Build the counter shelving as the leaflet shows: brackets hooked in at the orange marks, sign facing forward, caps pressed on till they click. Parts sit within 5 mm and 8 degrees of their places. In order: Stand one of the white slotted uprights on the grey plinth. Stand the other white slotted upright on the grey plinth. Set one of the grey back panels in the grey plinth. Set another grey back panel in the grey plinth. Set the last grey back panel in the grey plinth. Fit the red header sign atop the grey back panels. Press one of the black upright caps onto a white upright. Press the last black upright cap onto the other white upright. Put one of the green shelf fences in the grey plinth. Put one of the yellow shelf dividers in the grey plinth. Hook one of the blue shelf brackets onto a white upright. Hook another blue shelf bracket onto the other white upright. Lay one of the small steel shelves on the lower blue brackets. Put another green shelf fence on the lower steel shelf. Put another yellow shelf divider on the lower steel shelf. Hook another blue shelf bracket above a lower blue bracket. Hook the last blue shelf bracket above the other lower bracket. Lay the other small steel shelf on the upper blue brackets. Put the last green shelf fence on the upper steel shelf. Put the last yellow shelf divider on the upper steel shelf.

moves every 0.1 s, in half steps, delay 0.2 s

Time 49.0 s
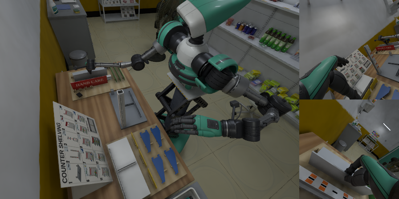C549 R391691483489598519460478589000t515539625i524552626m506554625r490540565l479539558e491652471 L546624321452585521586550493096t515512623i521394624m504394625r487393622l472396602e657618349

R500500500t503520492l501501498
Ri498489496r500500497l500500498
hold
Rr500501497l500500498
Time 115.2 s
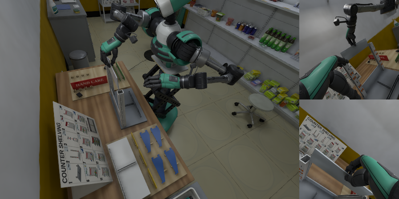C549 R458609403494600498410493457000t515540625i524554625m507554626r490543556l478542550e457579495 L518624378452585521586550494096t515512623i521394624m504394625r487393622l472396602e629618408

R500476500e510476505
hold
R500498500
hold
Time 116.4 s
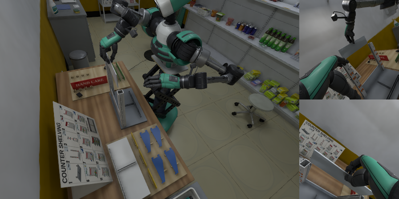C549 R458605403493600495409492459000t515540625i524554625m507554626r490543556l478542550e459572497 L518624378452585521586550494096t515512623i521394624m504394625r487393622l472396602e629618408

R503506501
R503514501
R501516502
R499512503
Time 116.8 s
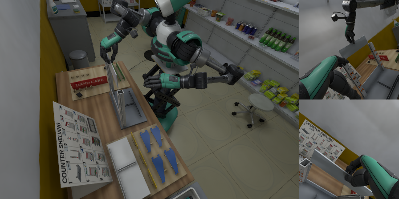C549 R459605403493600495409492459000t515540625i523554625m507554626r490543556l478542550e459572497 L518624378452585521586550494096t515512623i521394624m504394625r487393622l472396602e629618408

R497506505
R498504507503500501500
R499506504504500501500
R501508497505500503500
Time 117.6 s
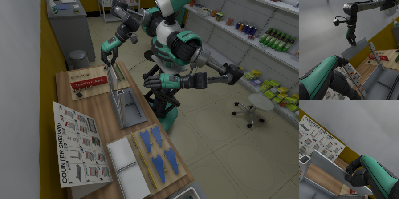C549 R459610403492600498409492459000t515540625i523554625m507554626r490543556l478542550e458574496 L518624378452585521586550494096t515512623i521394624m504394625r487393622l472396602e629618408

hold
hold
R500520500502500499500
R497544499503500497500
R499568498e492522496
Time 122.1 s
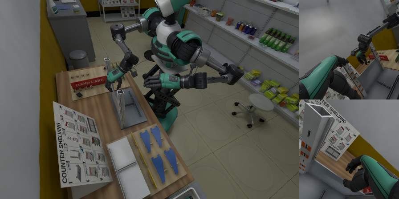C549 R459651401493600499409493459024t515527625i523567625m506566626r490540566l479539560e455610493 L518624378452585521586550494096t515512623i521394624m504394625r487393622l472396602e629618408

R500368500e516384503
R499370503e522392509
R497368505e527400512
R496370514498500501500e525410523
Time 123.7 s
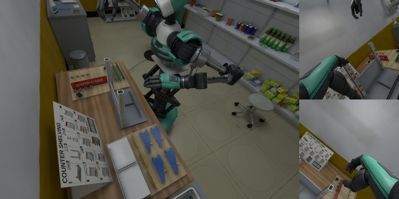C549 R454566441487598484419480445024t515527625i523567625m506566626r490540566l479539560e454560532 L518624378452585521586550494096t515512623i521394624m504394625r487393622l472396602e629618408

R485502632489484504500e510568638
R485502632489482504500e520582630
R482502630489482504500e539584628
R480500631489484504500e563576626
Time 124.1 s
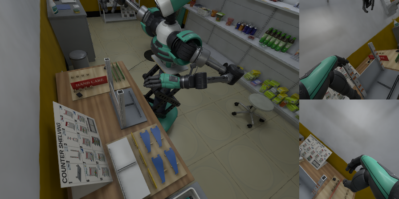C549 R451566468485595474427471438024t515527625i523567625m506566626r490540566l479539560e453571561 L518624378452585521586550494096t515512623i521394624m504394625r487393622l472396602e629618408

R482502630489484504500e587570623
R485508632487482504500
R484516630487482504500
R485532625487484506500
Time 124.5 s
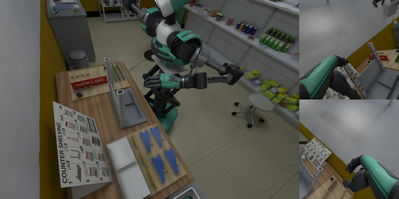C549 R447566494485592464436463433024t515527625i523567625m506566626r490540566l479539560e465588587 L518624378452585521586550494096t515512623i521394624m504394625r487393622l472396602e629618408

R485550619489486506500e650562564
R486568610491488503500e635564539
R487582599491488503500e616570518 Le501500502
R487598580493490504500e605566505
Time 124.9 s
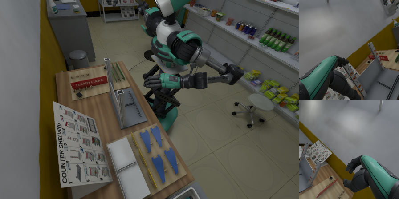C549 R445574518485588455445455430024t515527625i523567625m506566626r490540566l479539560e494601605 L518623378452585521586550494096t515512623i521394624m504394625r487393622l472396602e629618408

R491612562495490504500e589560494
R496622539e583552489
R498622520498498501500e573542484
R500620506e559534482
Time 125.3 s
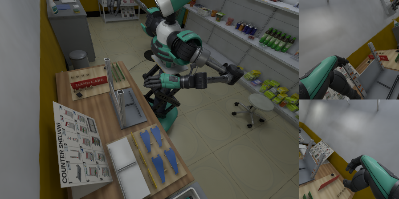C549 R443595534487585449451450429024t515527625i523567625m506566626r490540566l479539560e517615607 L518624378452585521586550494096t515512623i521394624m504394625r487393622l472396602e629618408

R503610501e551524483
R502586499e539506489
R500558500e523496494
R500530500
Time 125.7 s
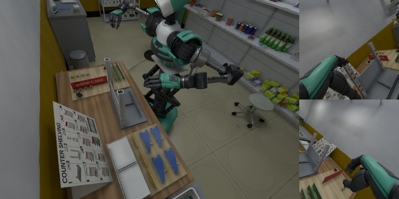C549 R442618535487585449451449429024t515527625i523567625m506566626r490540566l479539560e530622603 L518623378452585521586550494096t515512623i521394624m504394625r487393622l472396602e629618408

hold
hold
hold
B500499500
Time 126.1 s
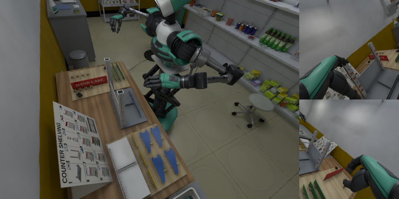C549 R442624535487585449451450429024t515527625i523567625m506566626r490540566l479539560e533622602 L518624378452585521586550494096t515512623i521394624m504394625r487393622l472396602e629618408

B498495500
B497490500
B495485501
B493480501
B491474501
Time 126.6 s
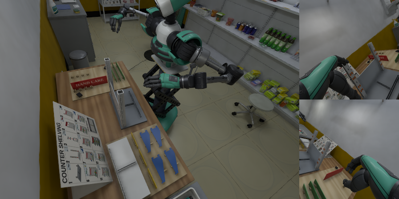C549 R442624536487585449451450428024t515527625i523567625m506566626r490540566l479539560e533622604 L518624380452585521586550494096t515512623i521394624m504394625r487393622l472396602e629618410

B490470501
B489466502
B487462502
B486457501
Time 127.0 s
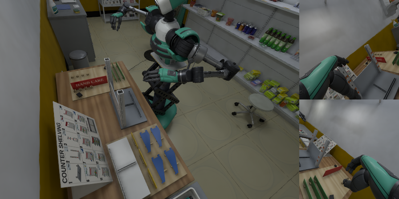C549 R441624547487585449452450428024t515527625i523567625m506566626r490540566l479539560e531622615 L517624390452585521586550494096t515512623i521394624m504394625r487393622l472396602e628618420

B485454501
B484452502
B484451502
B483449502
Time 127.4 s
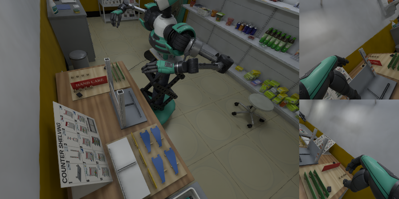C549 R438624564487585449452450428024t515527625i523567625m506566626r490540566l479539560e528622632 L515624408452585520586550495096t515512623i521394624m504394625r487393622l472396602e625618438

B483448502
B482447502
B483448502
B483449502
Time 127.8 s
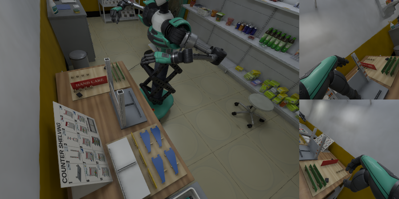C549 R434624584488585449452450428024t515527625i523567625m506566626r490540566l479539560e524622653 L512624429452585520586550495096t515512623i521394624m504394625r487393622l472396602e623618460

B484450502
B484452502
B485455502
B486458502
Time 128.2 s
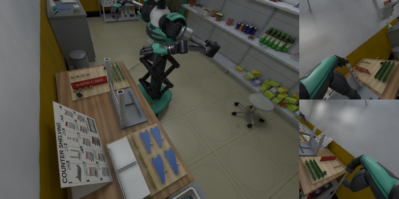C549 R431624606488585449453450428024t515527625i523567625m506566626r490540566l479539560e520622675 L509624451451585520586550496096t515512623i521394624m504394625r487393622l472396602e620618482

B487461501
B488465501
B490470501
B492475501
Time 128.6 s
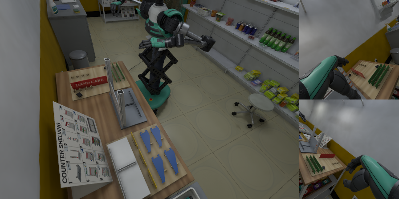C549 R428624624488585449453450427024t515527625i523567625m506566626r490540566l479539560e517622693 L507623469451585519586550496096t515512623i521394624m504394625r487393622l472396602e618618501

B493480501
B495484501
B497490500
B499495500
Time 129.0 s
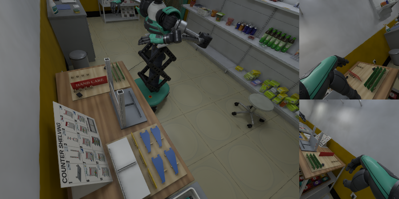C549 R426624635488585449453450427024t515527625i523567625m506566626r490540566l479539560e515622704 L506623480451585519586550496096t515512623i521394624m504394625r487393622l472396602e616618512

B499496505
B500490515
B500482526
B500474537
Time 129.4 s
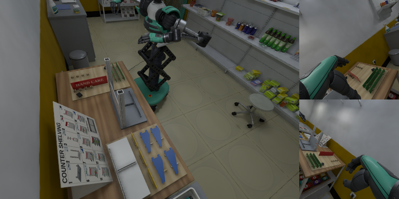C549 R425624637488585449454450427024t515527625i523567625m506566626r490540566l479539560e514622707 L505624483451585519586550497096t515512623i521394624m504394625r487393622l472396602e616618516

B500466548
B501459558
B502454566
B502450573
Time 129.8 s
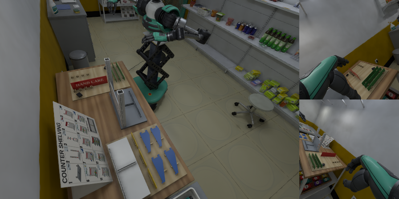C549 R417624635493585448461450423024t515527625i523567625m506566626r490540566l479539560e498622714 L512624489449585514586550505096t515512623i521394624m504394625r487393622l472396602e618618533

B503446578
B503443582
B503441583
B502441584
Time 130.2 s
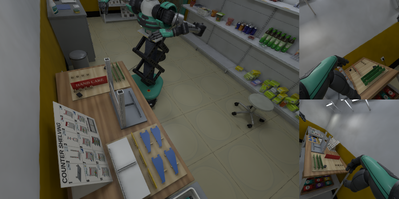C549 R401623628504585448477450417024t515527625i523567625m506566626r490540566l479539560e464622721 L523624504448585504583550522096t515512623i521394624m504394625r487393622l472396602e618618568

B502442582
B502445578
B502449573
B502454566
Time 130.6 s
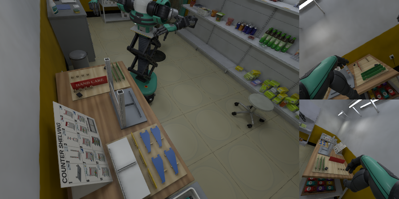C549 R383624617516585450497450414024t515527625i523567625m506566626r490540566l479539560e423622722 L531623525448585491576550541096t515512623i521394624m504394625r487393622l472396602e609618609

B501459558
B501466548
B500474539
B500482527
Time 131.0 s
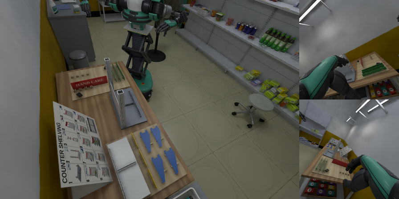C549 R371624604525585454514450415024t515527625i523567625m506566626r490540566l479539560e391622715 L533623542451585482567550555096t515512623i521394624m504394625r487393622l472396602e595618640

R506498498 B500489515
hold
hold
hold
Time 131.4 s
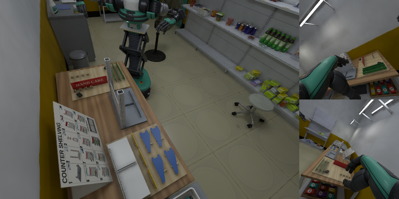C549 R367624598529585456521450416024t515527625i523567625m506566626r490540566l479539560e377622711 L534623550453585478562550560096t515512623i521394624m504394625r487393622l472396602e587618652

hold
hold
hold
hold
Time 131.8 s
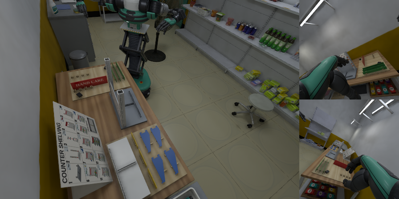C549 R367624598529585456521450416024t515527625i523567625m506566626r490540566l479539560e377622710 L534624550452585478562550560096t515512623i521394624m504394625r487393622l472396602e586618652

hold
hold
R500506500 L500506500
R500514500e503500503 L499514498e499504503
R499526498e503506503 L499526498e496512501
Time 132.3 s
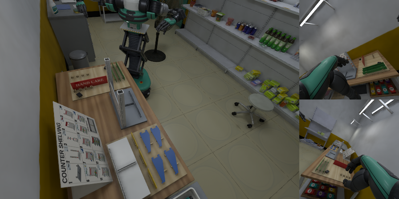C549 R367624598529585456521450416024t515527625i523567625m506566626r490540566l479539560e377622711 L534624550453585478562550560096t515512623i521394624m504394625r487393622l472396602e586618652

R499536498e504518501 L499536498502500499500e494524502
R499544498502500499500e508532497 L499544498e491536503
R499550498e509536497 L499550498e488542502
R499558498e512540498 L500558500e486544503
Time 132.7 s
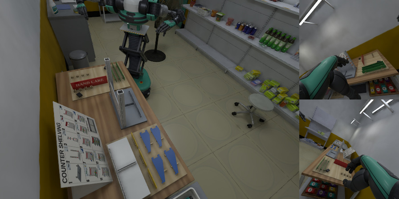C549 R367629598529585457521450416024t515527625i523567625m506566626r490540566l479539560e378623711 L534629550453585478562550561096t515512623i521394624m504394625r487393622l472396602e586620653

R498552501e511540496 L500552500e487542500
R500542500e511540494 L500544500e487542500
R500544500e511544494 L500544500e487544498
R499544498e508540493 L499542498e487542500
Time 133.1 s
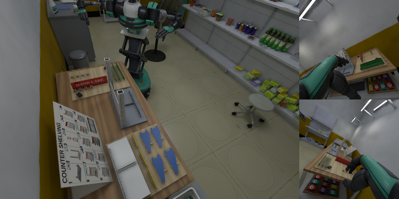C549 R367640597529585457521451416024t515527625i523567625m506566626r490540566l479539560e380631710 L534640549453585478562550561096t515512623i521394624m504394625r487393622l472396602e583629653

R498544494502500499500e504534492 L499538498e489540497
R497546492504500499500e499530490 L500536500502500499500e489538497
R497556491508500497500e496532487 L499544496504500499500e490538495
R496568487508500497500e495538485 L497560491506500500500e492540490
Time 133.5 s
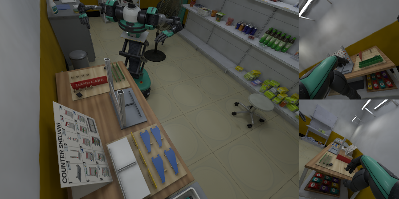C549 R367649597529586458521451415024t515527625i523567625m506566626r490540566l479539560e382639709 L534649549453586478562550561096t515512623i521394624m504394625r487393622l472396602e581637653

R497568486508500497500e495538485 L496564487506500500500e495540485
R498558488506500498500e496532487 L498556488506500498500e496534487
R497556491508500497500e496528487 L499556490508500497500e497530486
R497560491508500499500e495534485 L497560491508500497500e497532484
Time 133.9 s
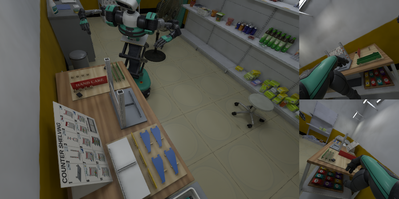C549 R366662595531587462520455413024t515527625i523567625m506566626r490540566l479539560e381646706 L533660548453586481562547562096t515512623i521394624m504394625r487393622l472396602e579645651

R496562489508500499500e495534485 L496564489508500497500e497532484
R498556488506500498500e497530486 L496556489508500497500e495530485
R496566489508500497500e496532482 L498566488508500497500e496532482
R496572489509500497500e496538480 L496572487510500499500e496538480
